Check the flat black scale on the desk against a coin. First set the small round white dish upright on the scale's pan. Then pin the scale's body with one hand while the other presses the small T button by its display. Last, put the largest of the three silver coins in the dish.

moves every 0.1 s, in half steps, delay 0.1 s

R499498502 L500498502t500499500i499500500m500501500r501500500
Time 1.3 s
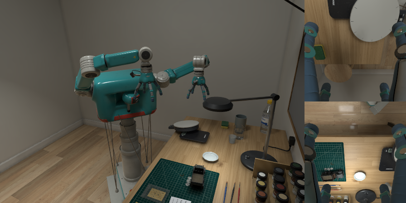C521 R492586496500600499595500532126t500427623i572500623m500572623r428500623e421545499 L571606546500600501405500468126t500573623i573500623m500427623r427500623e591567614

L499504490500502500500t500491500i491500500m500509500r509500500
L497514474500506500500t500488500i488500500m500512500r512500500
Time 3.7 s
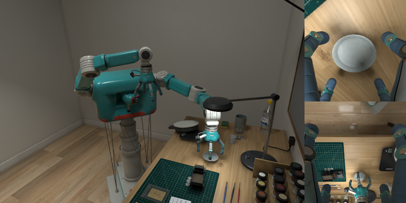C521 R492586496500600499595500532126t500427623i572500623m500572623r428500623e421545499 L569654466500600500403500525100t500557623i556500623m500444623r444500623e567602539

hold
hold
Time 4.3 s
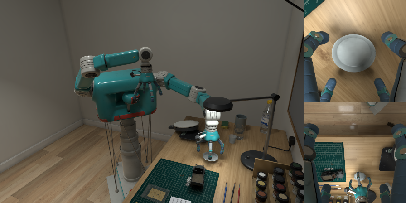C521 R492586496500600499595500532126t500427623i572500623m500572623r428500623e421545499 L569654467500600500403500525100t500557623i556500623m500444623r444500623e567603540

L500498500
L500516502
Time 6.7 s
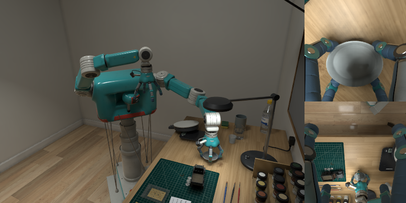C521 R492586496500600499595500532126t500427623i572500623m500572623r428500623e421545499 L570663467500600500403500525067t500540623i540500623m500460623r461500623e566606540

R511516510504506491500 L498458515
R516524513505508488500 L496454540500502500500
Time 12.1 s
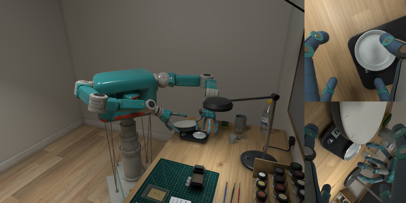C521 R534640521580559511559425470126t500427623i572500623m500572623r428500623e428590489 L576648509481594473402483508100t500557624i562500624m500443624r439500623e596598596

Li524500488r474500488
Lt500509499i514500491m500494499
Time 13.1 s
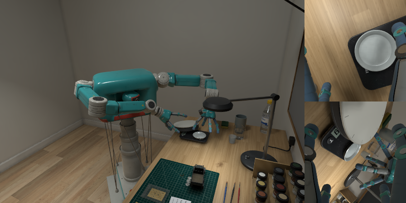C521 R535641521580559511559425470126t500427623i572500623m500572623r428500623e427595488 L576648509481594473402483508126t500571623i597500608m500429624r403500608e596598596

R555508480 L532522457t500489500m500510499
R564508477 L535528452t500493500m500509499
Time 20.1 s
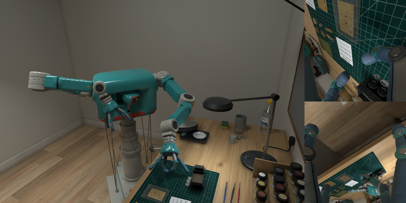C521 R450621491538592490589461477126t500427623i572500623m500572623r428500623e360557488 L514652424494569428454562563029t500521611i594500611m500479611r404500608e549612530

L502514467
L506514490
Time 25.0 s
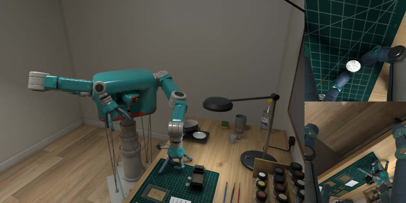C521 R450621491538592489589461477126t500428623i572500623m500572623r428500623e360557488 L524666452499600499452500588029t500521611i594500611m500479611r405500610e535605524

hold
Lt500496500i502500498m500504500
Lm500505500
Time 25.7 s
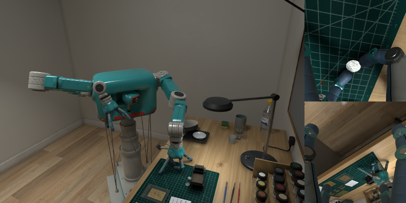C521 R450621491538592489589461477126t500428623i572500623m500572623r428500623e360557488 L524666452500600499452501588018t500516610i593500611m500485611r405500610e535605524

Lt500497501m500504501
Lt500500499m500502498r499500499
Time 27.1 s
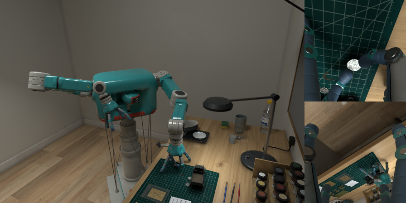C521 R450621491538592490589461477126t500428623i572500623m500572623r428500623e360557488 L524662452499600499452501588016t500515611i584500618m500486611r416500618e536604524

L533462547500486500500
L551472570502480500500
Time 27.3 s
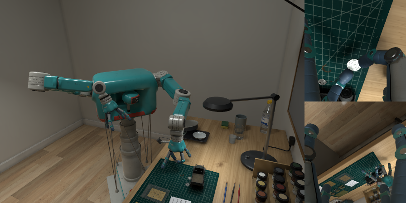C521 R450621491538592490589461477126t500427623i572500623m500572623r428500623e360557488 L526657455500600499449501586016t500515611i585500617m500486611r419500619e541602525

L558480582502476500500r502500501
L559482586500476502500
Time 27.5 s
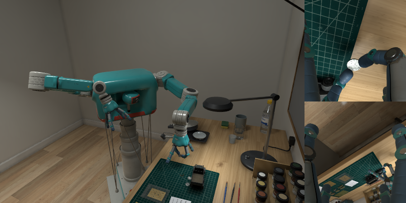C521 R450621491538592490589461477126t500428623i572500623m500572623r428500623e360557488 L533655463501600499442501581016t500515611i586500617m500486611r419500619e554603530

L561482586500476502500
L561482584502474500500
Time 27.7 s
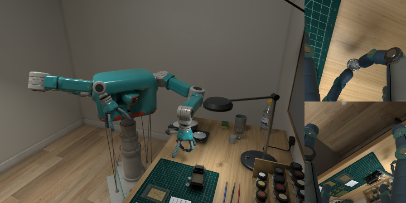C521 R450621491538592490589461477126t500428623i572500623m500572623r428500623e360557488 L540654472500600499435501576016t500515611i586500617m500486611r420500620e565603538

L559484584502474500500
L561484584502476501500
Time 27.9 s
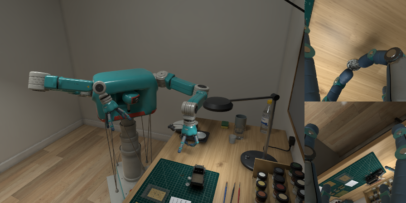C521 R450621491538592490589461477126t500428623i572500623m500572623r428500623e360557488 L547652481501600499427501569016t500515611i586500617m500486611r420500620e574603546

L563482583502476501500e556494583
L561482584502474500500
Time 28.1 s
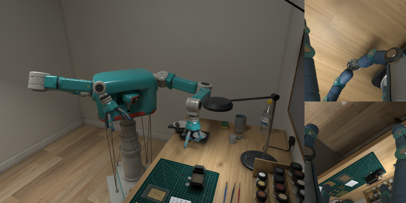C521 R450621491538592490589461477126t500428623i572500623m500572623r428500623e360557488 L554651490500600500421500562016t500515611i586500617m500486611r421500620e581602555

L558488582500476500500
L547504577500482500500
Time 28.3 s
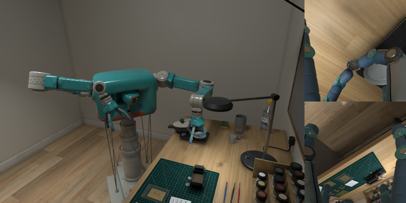C521 R450621491538592490589461477126t500428623i572500623m500572623r428500623e360557488 L560649500501600500415501553016t500515611i586500617m500486611r421500620e587601564

L532520568502490500500
L517526551502496500500
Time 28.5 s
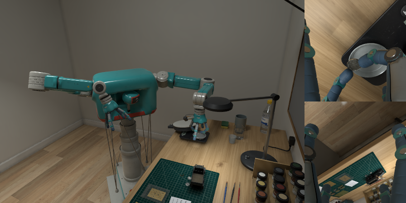C521 R450621491538592490589461477126t500428623i572500623m500572623r428500623e360557488 L565651508501600500412501548016t500515611i586500617m500486611r421500620e591599574

L508526531
L502524516
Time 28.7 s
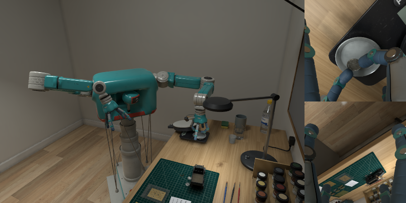C521 R450621491538592490589461477126t500428623i572500623m500572623r428500623e360557488 L567654513501600500412501547016t500515611i586500617m500486611r421500620e593599579

L502520508
L500516502
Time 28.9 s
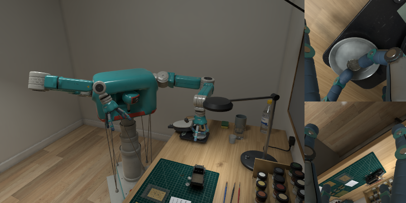C521 R450621491538592490589461477126t500428623i572500623m500572623r428500623e360557488 L567657514501600500412501547016t500515611i586500617m500486611r421500620e594600581

L499512502
L499506502
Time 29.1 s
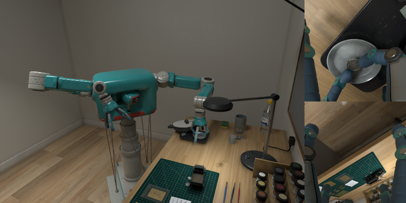C521 R450621491538592490589461477126t500428623i572500623m500572623r428500623e360557488 L567659514501600501412500547016t500515611i586500617m500486611r421500620e593600581

hold
L500498500
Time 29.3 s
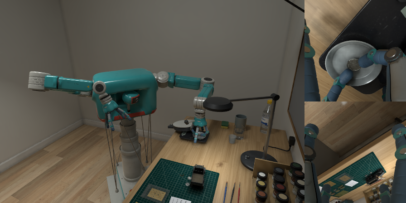C521 R450621491538592489589461477126t500428623i572500623m500572623r428500623e360557488 L567659514501600501412500547016t500515611i586500617m500486611r421500620e593601581

hold
Lt500497499m500505497
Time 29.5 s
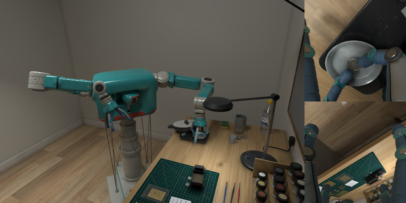C521 R450621491538592489589461477126t500428623i572500623m500572623r428500623e360557488 L567659514501600501412500547016t500515611i586500617m500486611r421500620e593601581

Lt500499499m500502499
Lt500501500m500499500
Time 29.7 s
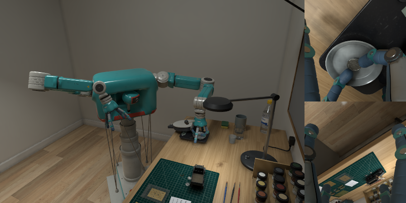C521 R450621491538592489589461477126t500428623i572500623m500572623r428500623e360557488 L567659514501600501412500547016t500515611i586500617m500486611r421500620e593601581

Lt500502500m500498500
Lt500504500m500496500
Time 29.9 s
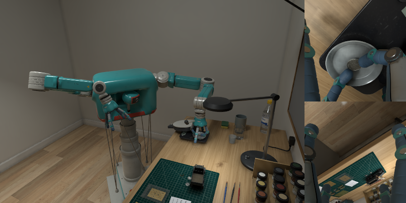C521 R450621491538592489589461477126t500428623i572500623m500572623r428500623e360557488 L567659514501600501412500547017t500516611i586500617m500486611r421500620e593601581

Lt500505500m500495500
hold
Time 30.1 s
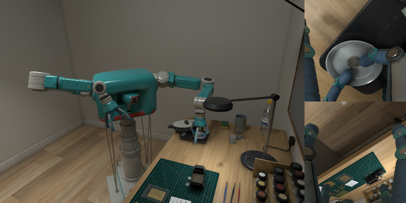C521 R450621491538592489589461477126t500428623i572500623m500572623r428500623e360557488 L567659514501600501412500547021t500518611i586500617m500484611r421500620e593601581

Lt500503500
L500494502t500499500m500498500r499500499
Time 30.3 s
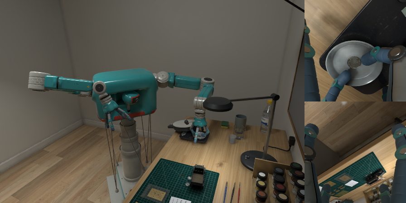C521 R450621491538592490589461477126t500428623i572500623m500572623r428500623e360557488 L567659514501600501412500547026t500521611i586500617m500482611r421500620e593601581

L500478502t500499500m500498500
L498458500i503500498r494500497
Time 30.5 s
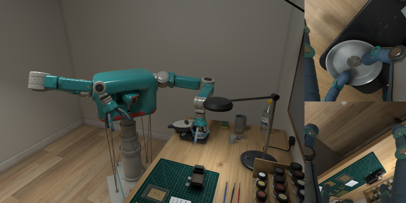C521 R450621491538592490589461477126t500428623i572500623m500572623r428500623e360557488 L567659514501600501412500547027t500521611i586500617m500481611r420500620e593601581

L498438500i505500496r489500494
L500422500r488500492
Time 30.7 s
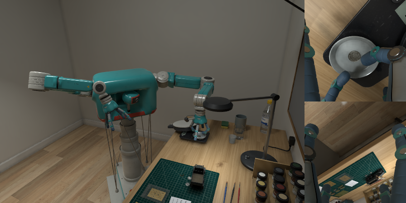C521 R450621491538592490589461477126t500428623i572500623m500572623r428500623e360557488 L567653514501600500412500547027t500520611i587500616m500480611r417500618e594599581

L496410501r491500493
L488406503i504500497r493500494
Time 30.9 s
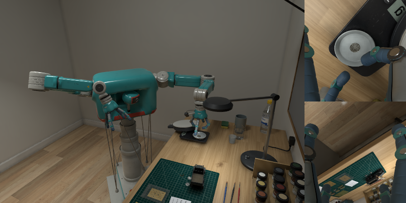C521 R450621491538592489589461477126t500428623i572500623m500572623r428500623e360557488 L567644514501600500412501547027t500520611i589500615m500479611r410500614e594595581

L474408505
L464412505
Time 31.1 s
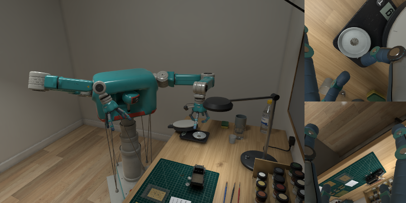C521 R450621491538592489589461477126t500428623i572500623m500572623r428500623e360557488 L565634514501600500412501547027t500520611i590500614m500479611r406500610e594591581

L458424507i503500497
L457436509i503500497r499500499
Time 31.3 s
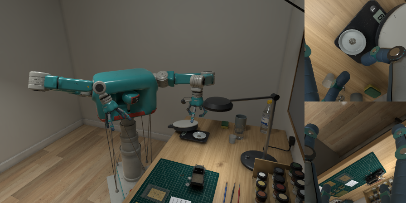C521 R450621491538592489589461477126t500428623i572500623m500572623r428500623e360557488 L561625515501600500412501547027t500520611i592500612m500479611r405500609e593588579

Re498500500 L465452507i503500497e494472485
L477466506i502500498e494468491
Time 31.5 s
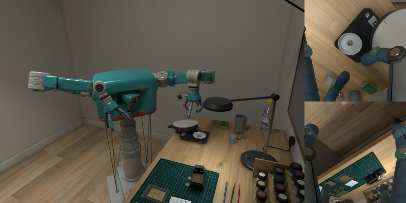C521 R450621491538592490589461477126t500428623i572500623m500572623r428500623e360557488 L556618516501600500412501548027t500520611i591500613m500479611r404500609e592584575

L488480503e498480499
hold
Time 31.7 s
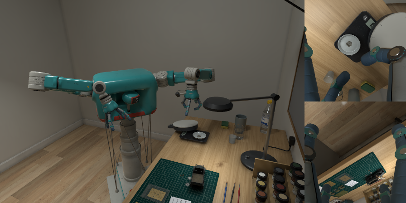C521 R450621491538592489589461477126t500427623i572500623m500572623r428500623e360557488 L554616516501600500412501548027t500520611i591500613m500479611r404500609e592582575

hold
L500498502i504500497
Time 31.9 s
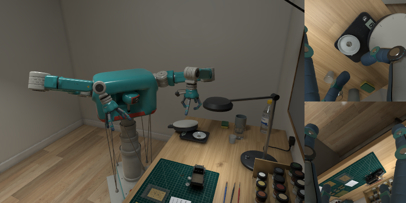C521 R450621491538592489589461477126t500428623i572500623m500572623r428500623e360557488 L554616516501600500412501548027t500520611i590500614m500479611r404500609e592581575

hold
hold
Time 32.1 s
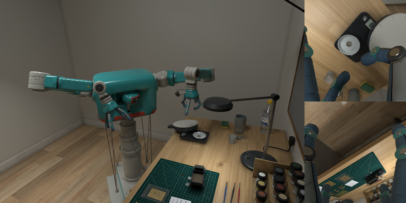C521 R450620491538592489589461477126t500428623i572500623m500572623r428500623e360557488 L554616516501600500412501548027t500520611i591500613m500479611r404500609e592581575

Li503500497
Li503500497
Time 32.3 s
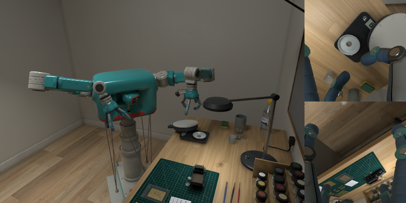C521 R450620491538592489589461477126t500428623i572500623m500572623r428500623e360557488 L554616516501600500412501548027t500520611i593500611m500479611r404500609e592581575

Li503500497
Li502500498
